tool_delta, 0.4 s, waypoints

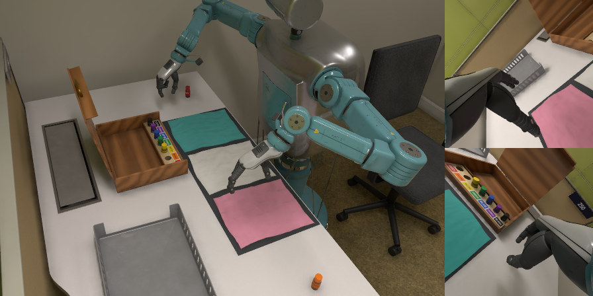R -179 848 1327, -1 100 0, -81 -1 -58, 21, tips 15 22 124, 15 72 126, 6 44 74. L 116 754 745, 0 100 0, 91 0 42, 96, tips 15 12 123, 21 -106 124, 4 -106 125. Base. Camera 955, 3 65 76, 100 -5 0

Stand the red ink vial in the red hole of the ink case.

R429360521500500492501t500500500i500500500m500500500 L500500500500500500500 B500500500
